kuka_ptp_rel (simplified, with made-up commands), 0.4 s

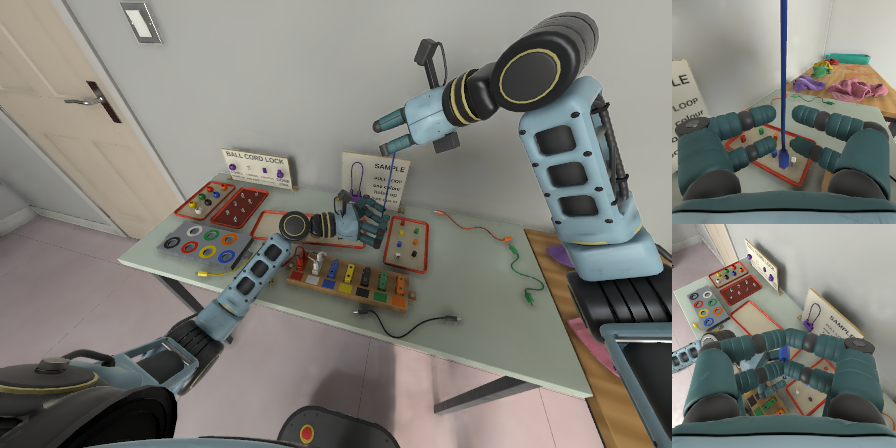R joints 74 18 -38 100 63 -87 103, 543 17 333, 50 61 -61, 77 -64 0, 0, tips 19 -3 109, 19 6 111, -19 5 110, -19 -6 110. L joints 19 17 -23 102 88 -46 34, 533 -19 144, 39 -92 -3, -92 -39 -1, 13, tips 19 14 109, 19 -15 109, -19 -15 109, -19 15 109. Torso joints 590. Base. Camera 131 18 514, 69 16 -71, 22 -97 0

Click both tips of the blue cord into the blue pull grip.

L: GRIP(0.0)
L: SET_thumb({thumb_x 0.0, thumb_y -6.9, thumb_z 0.0})
L: SET_index({index_x 0.0, index_y 6.2, index_z 0.0})
L: SET_middle({middle_x 0.0, middle_y 6.2, middle_z 0.0})
L: SET_ring({ring_x 0.0, ring_y -6.2, ring_z 0.0})
